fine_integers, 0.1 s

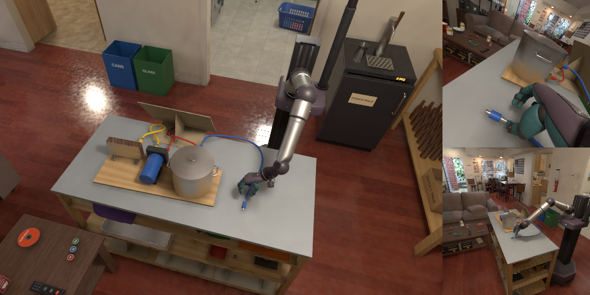R 707 -155 72, 24 -9 -97, -3 -100 8, 35, tips 15 22 125, 24 71 125, 6 71 125, -10 40 66, -21 39 59. Base. Camera 1538 -136 1325, -65 -13 -75, -24 97 4
70654,-15513,7152,30322,-339,3750,3454,1508,2188,12457,2364,7142,12528,610,7141,12540,-992,4008,6561,-2109,3882,5929,0,0,0

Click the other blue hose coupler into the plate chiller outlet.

71841,-14165,6665,30577,-451,3677,3428,1499,2201,12458,2365,7190,12527,682,7114,12526,-998,3998,6562,-2074,3886,5928,-6,6,-1
